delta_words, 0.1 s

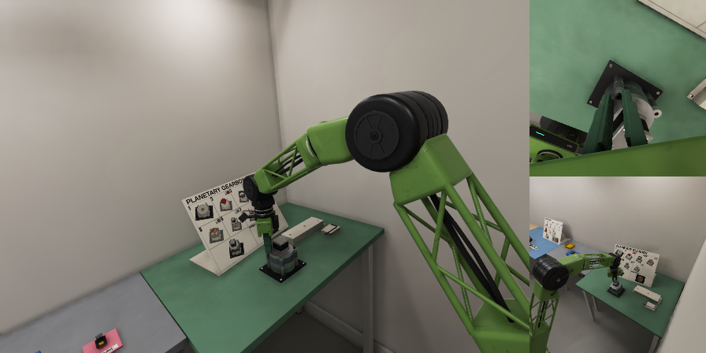R -40 478 777, 0 100 1, 5 -1 100, 15. Camera 548, -3 26 97, 99 11 0

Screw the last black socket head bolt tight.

R away 8 tipaway 0 close 1
